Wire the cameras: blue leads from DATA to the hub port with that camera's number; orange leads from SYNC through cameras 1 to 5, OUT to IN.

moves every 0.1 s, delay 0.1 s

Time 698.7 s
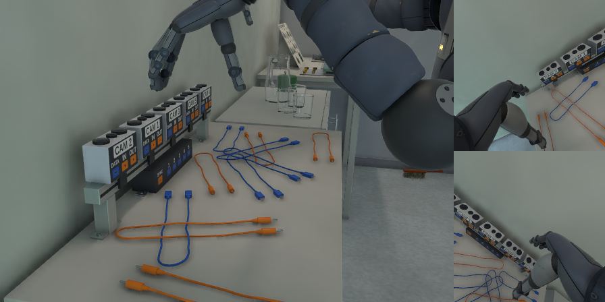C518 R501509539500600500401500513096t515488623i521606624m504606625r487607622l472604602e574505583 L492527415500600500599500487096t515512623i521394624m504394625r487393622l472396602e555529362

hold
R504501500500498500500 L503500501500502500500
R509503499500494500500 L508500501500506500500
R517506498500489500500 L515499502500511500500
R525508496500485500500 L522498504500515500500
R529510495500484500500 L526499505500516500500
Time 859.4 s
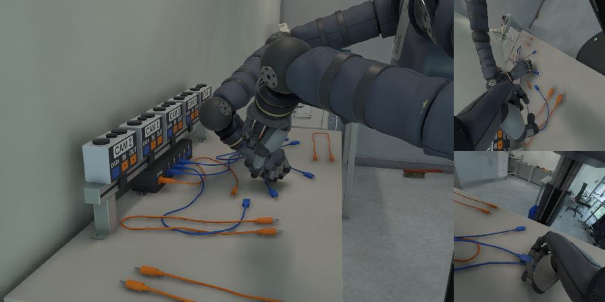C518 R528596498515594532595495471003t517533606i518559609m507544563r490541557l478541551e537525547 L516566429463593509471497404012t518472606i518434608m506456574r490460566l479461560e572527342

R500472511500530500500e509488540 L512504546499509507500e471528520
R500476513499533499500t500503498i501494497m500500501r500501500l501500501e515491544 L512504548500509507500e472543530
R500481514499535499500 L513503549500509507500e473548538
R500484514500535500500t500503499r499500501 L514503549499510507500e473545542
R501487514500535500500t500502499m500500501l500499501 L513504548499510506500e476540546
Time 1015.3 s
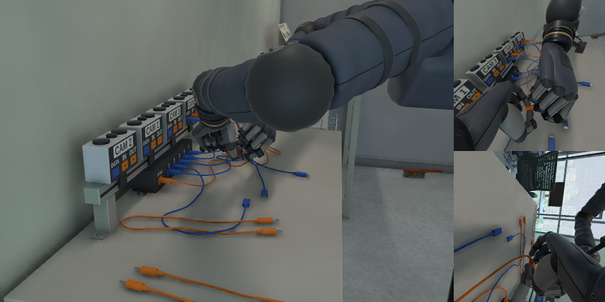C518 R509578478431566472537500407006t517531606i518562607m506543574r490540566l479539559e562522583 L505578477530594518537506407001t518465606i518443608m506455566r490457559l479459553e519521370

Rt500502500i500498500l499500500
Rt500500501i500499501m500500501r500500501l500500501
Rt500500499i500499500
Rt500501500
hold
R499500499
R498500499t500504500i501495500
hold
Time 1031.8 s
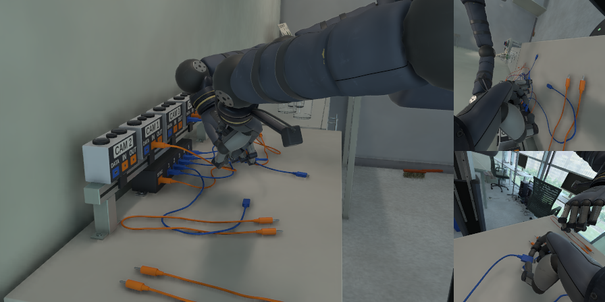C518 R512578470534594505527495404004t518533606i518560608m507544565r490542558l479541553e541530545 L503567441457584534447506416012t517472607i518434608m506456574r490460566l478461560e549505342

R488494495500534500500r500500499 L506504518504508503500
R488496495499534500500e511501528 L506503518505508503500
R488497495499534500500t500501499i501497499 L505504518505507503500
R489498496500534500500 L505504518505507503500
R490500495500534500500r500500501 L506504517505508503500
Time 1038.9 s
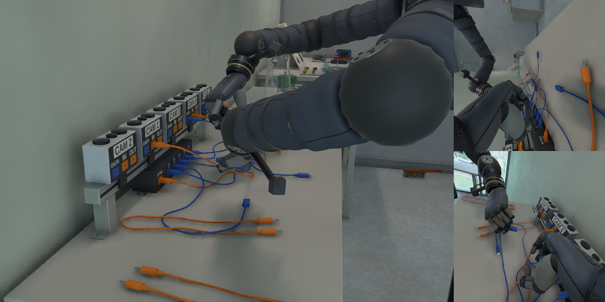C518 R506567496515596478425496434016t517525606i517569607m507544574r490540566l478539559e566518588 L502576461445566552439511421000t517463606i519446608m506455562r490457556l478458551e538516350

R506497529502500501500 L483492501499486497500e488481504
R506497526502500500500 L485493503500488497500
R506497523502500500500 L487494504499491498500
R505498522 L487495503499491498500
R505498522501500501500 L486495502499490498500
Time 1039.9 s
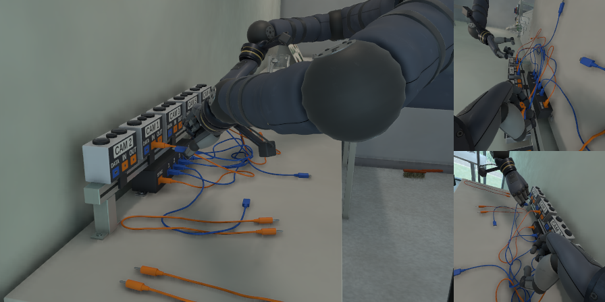C518 R513564528511598485425498434016t517525606i517569607m507544574r490540566l478539559e589512602 L480571464436573524479513403000t517463606i519446608m506455562r490457556l478458551e531521357

L493503501500498500500
L496502500
L498501500
hold
hold
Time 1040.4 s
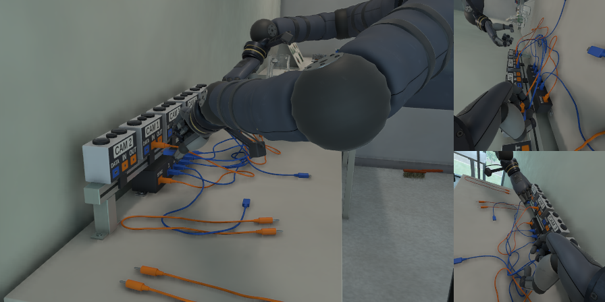C518 R514564531510598486425498434016t517525606i517569607m507544574r490540566l478539559e590512602 L477573464435573522481513403000t517463606i519446608m506455562r490457556l478458551e530523358

hold
L495500501
L489500503500500499500
L487500504501501498500
L488499504
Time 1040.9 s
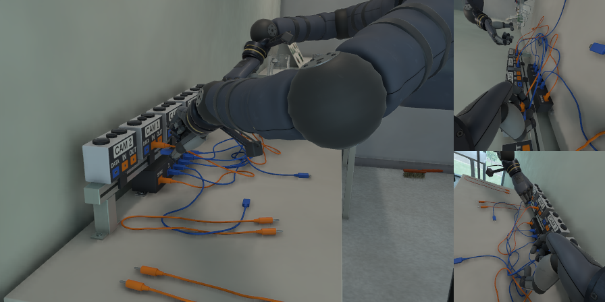C518 R514564531510598486425498434016t517525606i517569607m507544574r490540566l478539559e590512602 L474573465436574522481513403000t517463606i519446608m506455562r490457556l478458551e528522360

L490499503
R501500500 L493499502
L496499501
hold
L500500500
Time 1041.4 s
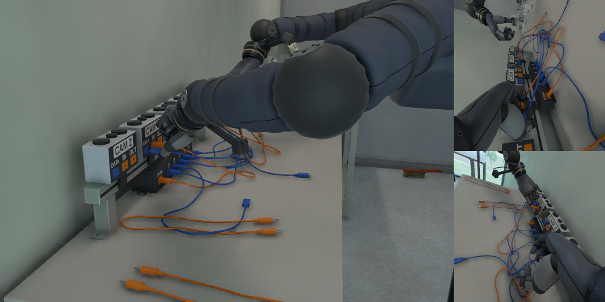C518 R514564531510598486425498434016t517525606i517569607m507544574r490540566l478539559e590512602 L470573466437574523481514403000t517463606i519446608m506455562r490457556l478458551e526521362

hold
L500500500500500499500
L498500500501501499500e496492501
L495500501
L493500501
L494499501
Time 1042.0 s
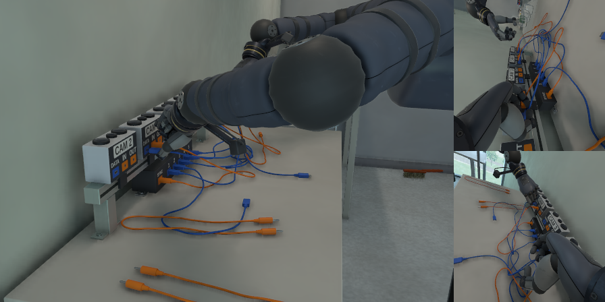C518 R514564531510598486425498434016t517525606i517569607m507544574r490540566l478539559e590512602 L469573467438574524480515403000t518463606i519446608m506455562r490457556l478458551e524518363

L493499500
L492499500
hold
L493499500
hold
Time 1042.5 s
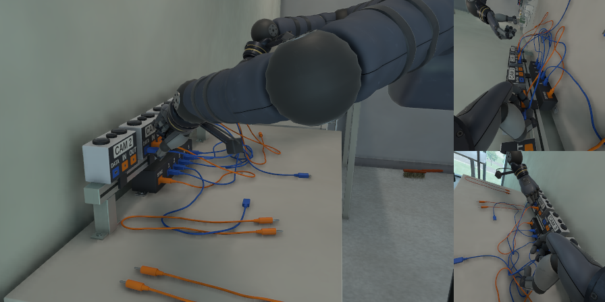C518 R515564531510598486425498434016t517525606i517569607m507544574r490540566l478539559e590512602 L468572467438575524480515403000t518463605i519446607m506455562r490457556l478458551e524518363

hold
L491499500t500493498i501507497
L488498500t500493497i501508496
L486498501500499501500t500492497
L484497501
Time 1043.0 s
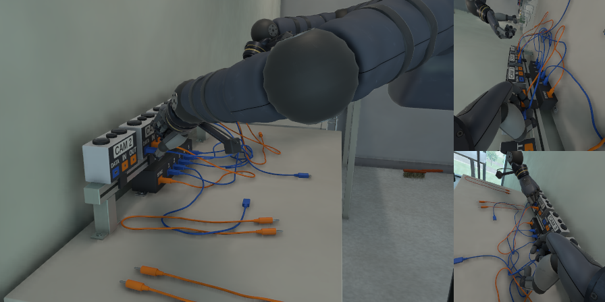C518 R515564531510598486425498434016t517525606i517569607m507544574r490540566l478539559e590512602 L467573467438575524480515403000t518463605i519447607m506455562r490457556l478458551e523517364

hold
hold
L490498500
L495499499
L499500500500500500500
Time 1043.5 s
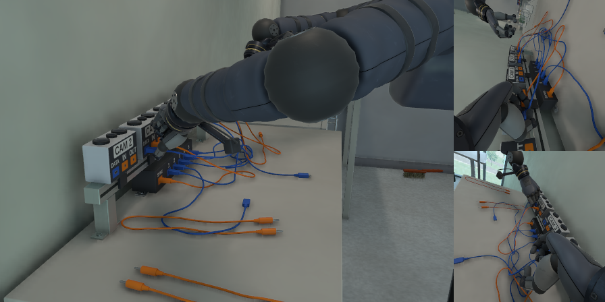C518 R515564531510598486425498434016t517525606i517569607m507544574r490540566l478539559e590512602 L467573467438574524480514403000t518463606i519447607m506455562r490457556l478458551e523518363

L502500500
L502500500
hold
Lt501496497i501503497m500501503r500501502l500501501
Lt500501499i500497499r500501504l501502505
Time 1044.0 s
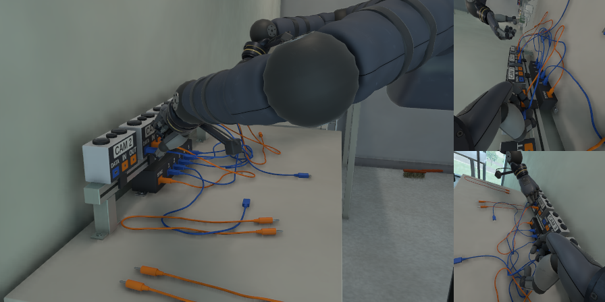C518 R514564531510598486425498434016t517525606i517569607m507544574r490540566l478539559e590512602 L468573467438574524480514403000t517463606i519447608m506455562r490457556l478458551e524518363

Lt500505501i499492500m500501509r500503507l501501506
Lt500505502i499492501m500501506r500502507l501502507
Lt500504501i499494501m500500503r500501505
Li499495501m500500502
Lt500500499i499495501m500500502r500500502
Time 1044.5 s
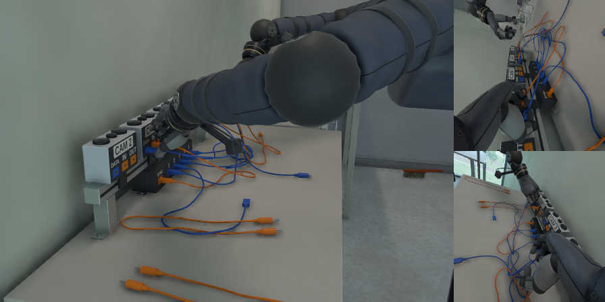C518 R514564531510598486425498434016t517525606i517569607m507544574r490540566l478539559e590512602 L468573466438575524480515403005t517468607i518440607m506456571r490460565l479461559e524518363

Lm500500502r500500501
Lm500500502
L501500501m500500502
L505495500
L510489498
L516482496i500501500
L521479494t500505500i500498499
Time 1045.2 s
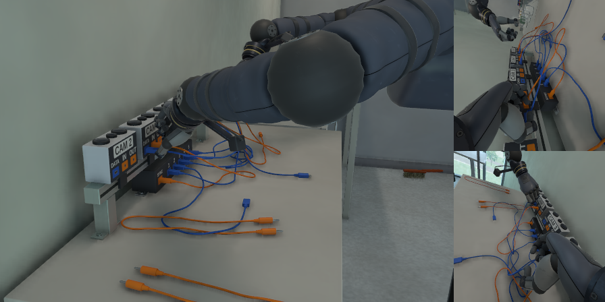C518 R514564532510598486425498434016t517525606i517569607m507544574r490540566l478539559e590512602 L471569466438575524480514403007t517468606i517435608m506456574r490460566l479461559e526517360

L518482495
L512488497t500503500
L506495499
hold
hold
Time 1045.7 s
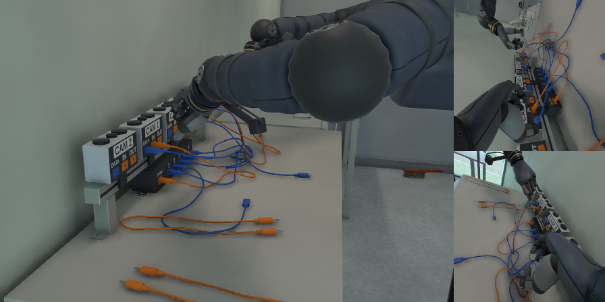C518 R514564531510598486425498434016t517525606i517569607m507544574r490540566l478539559e590512602 L478563464438575524480514403012t517472606i517434607m506456574r490460566l479461559e529515357

hold
B496500500
B483500500
B468500498
B458500495
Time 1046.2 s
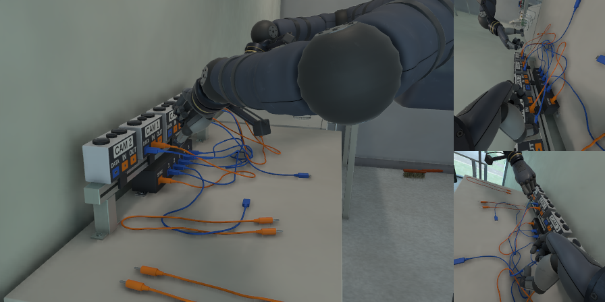C518 R519565529511598486426499433016t517525606i517569607m507544574r490540566l478539559e595512600 L483564462438575523481514403012t517472606i517434607m506456574r490460566l479461559e537515354

B458501493
B468501494
B485501496
hold
hold
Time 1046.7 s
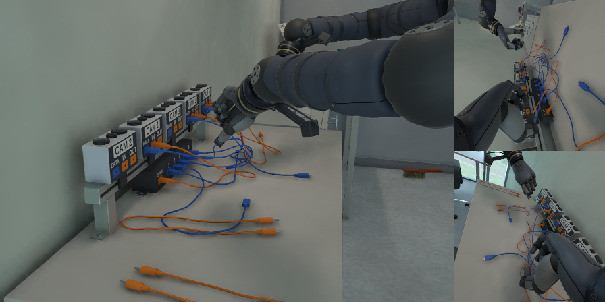C518 R534564527510598486424498435016t517525606i517569607m507544574r490540566l478539559e611512597 L497562460438574525479514403012t517472606i517434607m506456574r490460566l479461559e548515352

hold
hold
hold
hold
hold
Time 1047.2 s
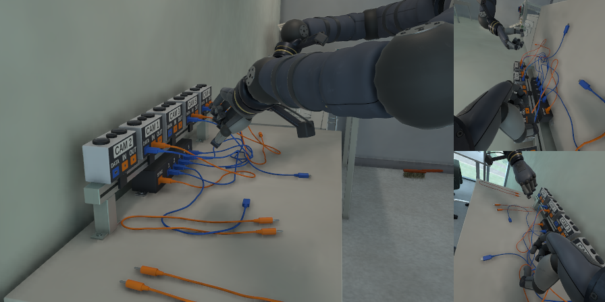C518 R534564526510598486425498434016t517525606i517569607m507544574r490540566l478539559e610512597 L497563459438574524479514403012t517472606i517434607m506456574r490460566l479461559e548515352

hold
hold
R501494494499506500500t500503500i500497500 L502497498500503500500 B500500500
R499489486498513499500t500502500i500499500 L501496497499506500500
R497488474497519498500t500504499i500496499m500500498r500500498l501500499 L500496494498510501500
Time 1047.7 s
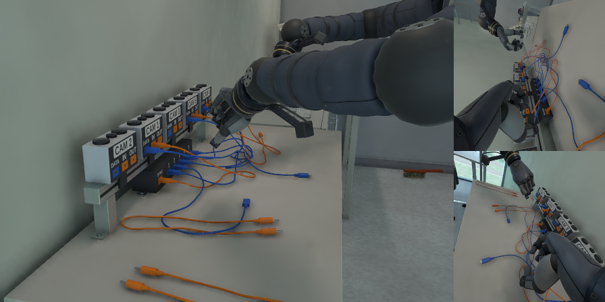C518 R533562524510598483419498441014t517527606i517567607m507544574r490540566l478539559e609512597 L497562459439575526475514404012t517472606i517434607m506456574r490460566l479461559e548513351

R495490463496523498500t500499500i500499500m499500500r499500500l501500500 L501497491498512501500
R494493457496525499500t500501500i500497500m500500499r500500499 L501497488498513501500
R495495455495526499500t500501501i500499501m500500501r500500501l500500501 L502498488498514501500
R495498454495526499500t500501500i500498500 L503498488499514501500
R494500454495525500500i500500501 L503499488499514501500
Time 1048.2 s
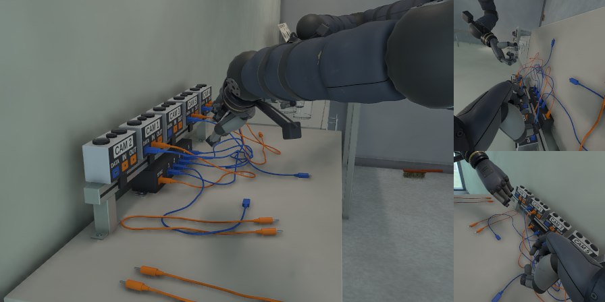C518 R531559501503596473402498482011t517529606i518565608m506544574r490540566l479539559e594517589 L498561453445575538453510412012t517472606i517434607m506456574r490460566l479461559e550510348

R493502453495525501500 L502500488499514501500
R494504453495525501500e456524455 L502500488498514501500
R494507453495525501500i500500499e458524448 L502500488498513501500
R494509454496524502500e463525442 L503500488499513501500
R495512454496524502500e470526438 L503501488499514501500
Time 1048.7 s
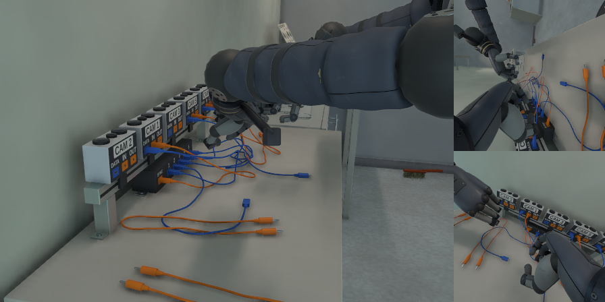C518 R527561476487593467404496527011t517529606i518565608m506544574r490540566l479539560e572531564 L500561447454575549433507426012t517472606i517434607m506456574r490460566l479461559e552512348

R495515455496524502500e476524435 L502501488499514502500
R495520456497524503500e484524434 L502501488499513502500
R496524457497523503500e491523434 L503501488499513502500
R496530460497522503500e499523438 L503501489498513502500
R496536465497521503500e506522443 L502501490498513502500
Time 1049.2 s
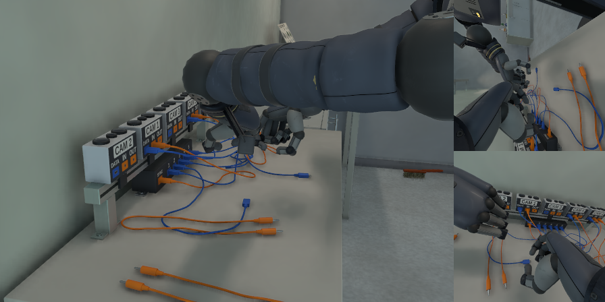C518 R523573453469590470424495565011t517529606i518565607m506544574r490540566l479539560e565543530 L502561441465574557416503445012t517472606i517434607m506456574r490460566l479461559e551512348

R497541472498518503500e511521453 L501501490499513501500
R498543480498515503500e518523463 L502501491499512501500
R499536489499510502500e521524476 L502501495499510501500
R501525496499505501500e519520486 L501500498499507501500
R501513500e511511495
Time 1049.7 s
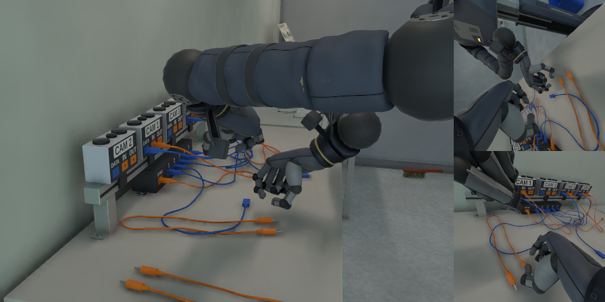C518 R522592444459588477442495581011t517529606i518565607m506544574r490540566l479539560e574555512 L503562437475574562407500463012t517472606i517434607m506456574r490460566l479461559e548513351

R500504501500501500500e504504499
hold
hold
R500505499
R500510500
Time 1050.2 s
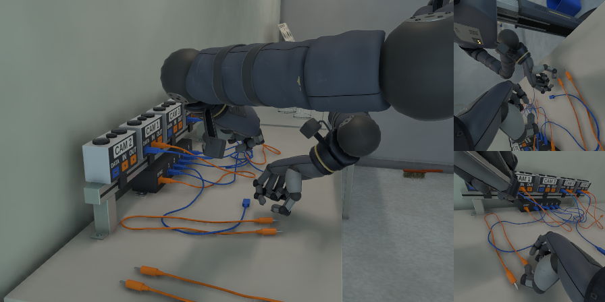C518 R522594444459588477443495582011t517529606i518565607m506544574r490540566l479539560e575556511 L503562437475574562407500463012t517472606i517434607m506456574r490460566l479461559e548513351

R500515500
R500517500
R500515499e500500500
R500510500e497497501
R500505500e498497501
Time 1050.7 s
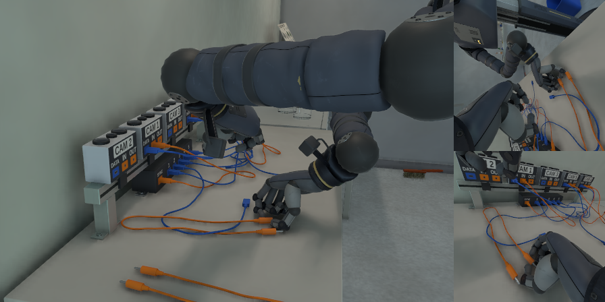C518 R522601443459588477443495582010t517529605i518565607m506544574r490540566l479539560e576557511 L503562438475574562407500463012t517472606i517434607m506456574r490460566l479461559e548513351

Rt500500501
hold
Rt499502502i500496500
Rt499503502
Ri500495501
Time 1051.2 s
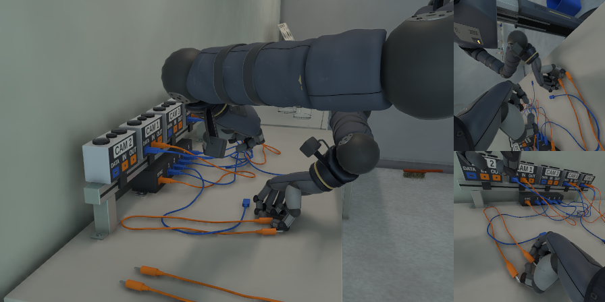C518 R522601443459588476442495582007t518532605i518562608m506544574r490540566l479539560e576557511 L503562437475574562407500463012t517472606i517434607m506456574r490460566l479461559e548513351

Rt499503501i500495500
Rt499500501i500499500
Rt499500500i500498498l500500499
Rt500502499i501496497m500500497r500500497l500500497
Rt500504499i501494497l501500497
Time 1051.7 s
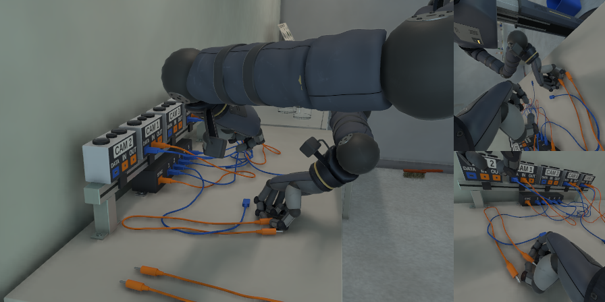C518 R522601443459588476442495582003t519533605i518559607m506544573r490540565l479539558e576557511 L503562438475574562407500463012t517472606i517434607m506456574r490460566l479461559e548513351

Rm500500497r500500497
R499502502t499505499i501495498m500500497r500500497l501501498
Rt499506499i501495498m500500497l500500498
Rm500500497r500500497l500500498
Ri501494498m500500497r500500497l500500498
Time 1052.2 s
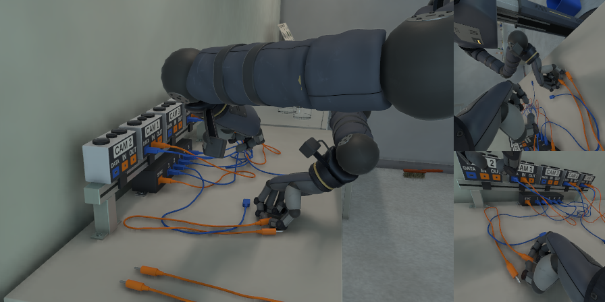C518 R522601443459588477443495582001t519535604i519558607m506544568r490540560l479540555e576557511 L503561437475574562407500463012t517472606i517434607m506456574r490460566l479461559e548513351

R499500502500499500500m500500497l500501498
R498491502500497500500m500500497r500501498l500501498e501502506 L500502500
R497479502501493500500e500502510 L500503500
R493467501500485500500t501503499i501496498m500501498r500501498l500501498 L500504500
R487461502500477500500t501502500i500498499m500501499r499501499l500501499 L500505500
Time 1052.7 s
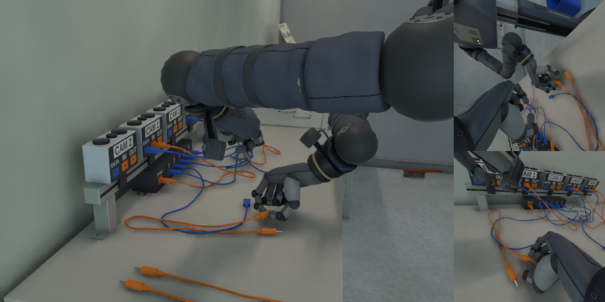C518 R520593443462588472433495574000t517535605i519557608m506544564r490541557l478541552e575556516 L503563437475574562407500463012t517472606i517434607m506456574r490460566l479461559e548513351

R482464503500472500500m500500501r499502500 L500507501
R479471503500469500500i500497498l500500501e483475540 L500507501
R477478503500467500500t501503499r500500501e485473540 L500507500
R477483502500466500500t501504498i501496498e488472538 L500506500
R476487502499466500500r500500499e490471533 L500506500
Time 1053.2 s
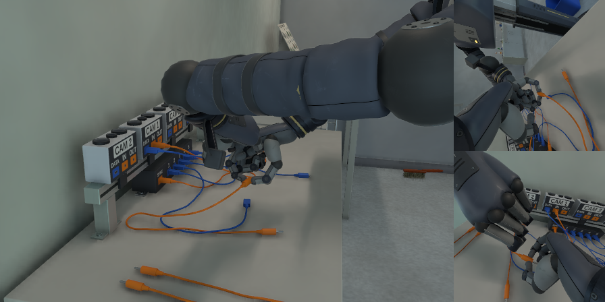C518 R510579444483589457404494526001t518535606i518558608m506544565r490542558l478541552e566543535 L503566437475575562407500463012t517472606i517434607m506456574r490460566l479461559e548514351

R476491503499466500500t501505498i501495498m500501499l501500499e490469527 L500506500
R477497503499466499500i501494497r500501499 L501507500
R480501502499468499500t501506497r500501499 L501506500
R485502502499476500500m500500499 L500504500
R491504501499484501500t501507497i501493496 L500502500
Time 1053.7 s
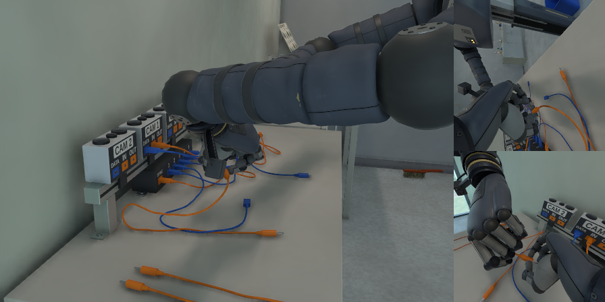C518 R500577445510588454405495470001t518536605i519557608m506545563r490543556l479541551e561528543 L503569437475575562407500463012t517472606i517434607m506456574r490460566l479461559e548515352

R496504500500492500500 L500501500
R499502500t501504499i501495498
R500501500500500500500t501502500i501497499
Rm500500502r500500501l500500501
Rt501503499m500499502r500499501
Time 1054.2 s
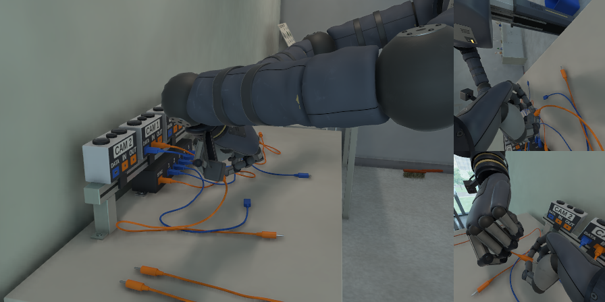C518 R500578445513588455407495463001t518535606i519557609m506545563r490543557l478541551e560527542 L503570437475574562407500463012t517472606i517434607m506456574r490460566l479461559e548515352

Rm500499502r500499502l500499502
hold
L500503502501501500500
L499508503502503501500
L498514505503505501500
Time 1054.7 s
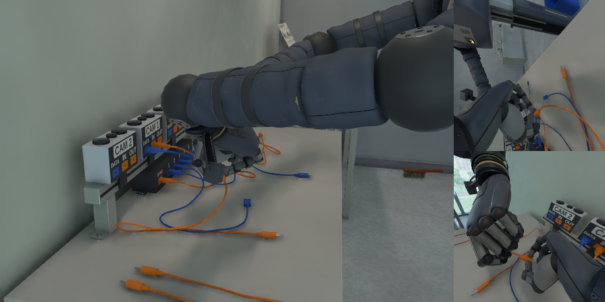C518 R500578445513588455407495463001t518535606i519557609m506544565r490542559l478540553e560527543 L502571438476573564406500465012t517472606i517434607m506456574r490460566l479461559e547517353

L497517506503505501500t500498500i500502500e492507510
L498515506502505501500i500501500
L498510504502504501500t500499500
L500505502t500499500i500501500
L500502501t500496499i500504499m500500498r500500498l500499498
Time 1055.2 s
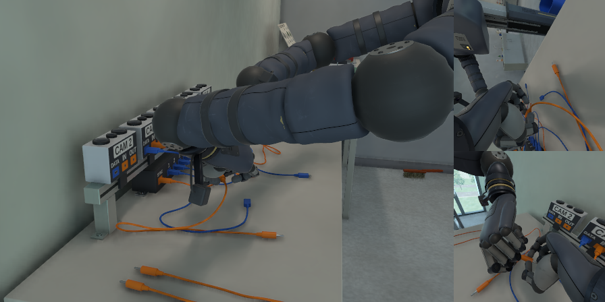C518 R499578445513588455407495463001t518535606i519557609m506544565r490542559l478540553e560527543 L501577441480570568404500472010t517470606i518435607m506456574r490460566l479461559e544520357

Lt500499500i500501500m500500501r500500501l500500501
Lt500499500i500501500m500500501r500500501l500500501
Li500502501r500500501
Li500501500
Lt501497499i501504499m500500497r500500497l500500498
Lt500499500i500501500m500499500r500500499l501500500
Lt500499499i500502499m500500499l501500500
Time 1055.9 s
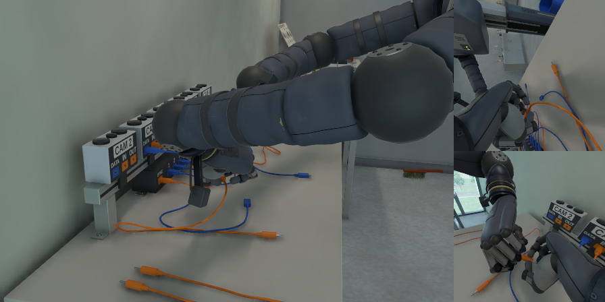C518 R500578445513588455407495463001t518535606i519557609m506544565r490542559l478540553e560527543 L501578441480570568404500472004t518467606i518439607m506457573r490460565l478461559e544520357

Lt500501501i500500501m500500502r500500502l500500501
Lt500499500i500502500m500501500r500499500l500500499
Lt500500501i500501501m500500501r500500501l500500501
Lt500499499i500502499r499500500l501500500
L500500501t500499500i500501500r500500501
L499500502i500502500
Lt500496501i501504501
L500499501i501505500
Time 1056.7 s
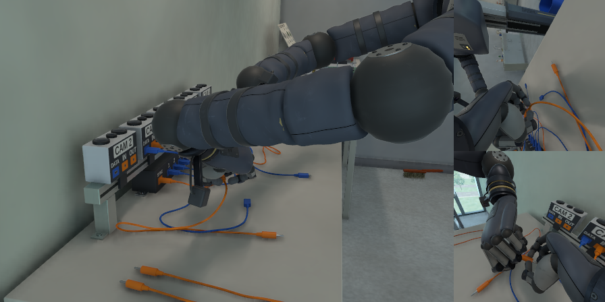C518 R500578445513588455407495463001t518535606i519557609m506544565r490542559l478540553e560527543 L501578441480570568404500472002t518466606i518441608m506457574r490460566l479461559e544520357

Li501505500
Lt500502500
Lt500499498i500503498m500500499r500500499l500500499
Lt500495497i500505497m500500497r500500497l500500498
Ll500500497
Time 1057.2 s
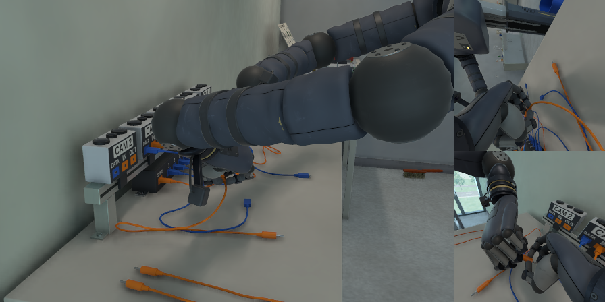C518 R499578445513588455407495463001t518535606i519557609m506544565r490542559l478540553e560527543 L501577441480570568404500472000t518464606i519446608m506457573r490460566l479461559e544520357

Lt500496498m500500497r500500497
Lt500498499i500503498m500500497r500500497l501500497
Lm500500497r500500497
Ri500497498m500500501 Lm500500497r500499498l500499499
Rt500501499i500499499 Lm500500499
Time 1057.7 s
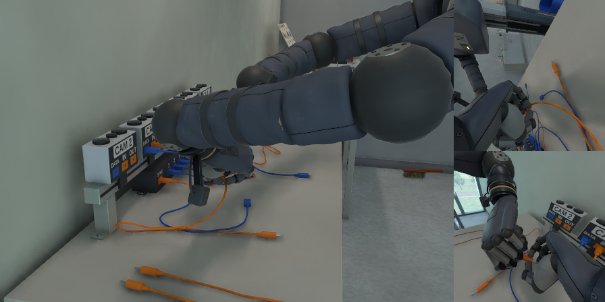C518 R499578445513588455407495463001t518535606i519557609m506544565r490542559l478540553e560527543 L501577441480570568404500472000t517464606i519446608m507456568r491460561l479461555e544520357

Rt500499500i500501500m500500499
Rt500498500i500502500m500500499
Rt500496501i500503500
Rt500496501i500504500
Rt499491502i499509500m500500504r500500502l500500502
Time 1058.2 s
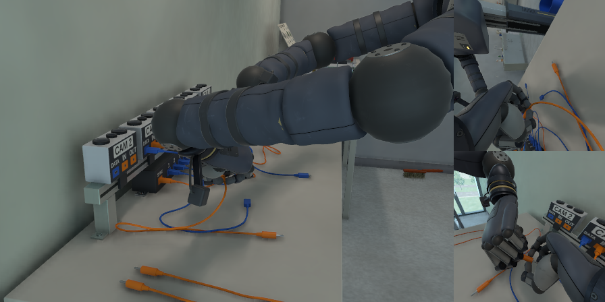C518 R500578445513588455407495463007t518531607i519561609m506544565r490542559l478540553e560527543 L501577441480570568404500472000t517464606i519446608m507456568r491459560l479460555e544520357

Rt499494501i499508499m500500506r500499505l501498503
Rt499497499i499505499m500500506l501498503
Rm500500505r500499504l501499503
Rr500500502
Rr500500502l500500502
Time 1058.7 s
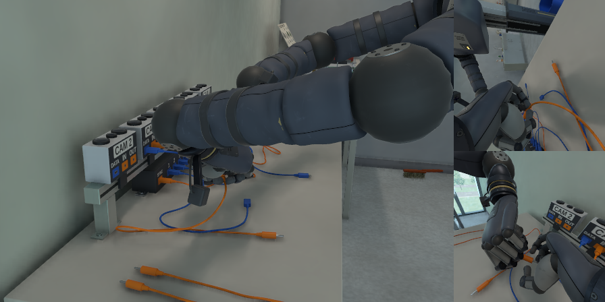C518 R500578445513588455407495463016t517526606i517569608m506544573r490541564l479539558e560527543 L501577441480570568404500472000t517464606i519446608m507456568r491459560l479460555e544520357

R500499501m500500501
R501493508501500500500
R501486518502500501500l500501501e501487516
R504482533504500501500e505482528 L500500501
R508482548506500501500e511481539
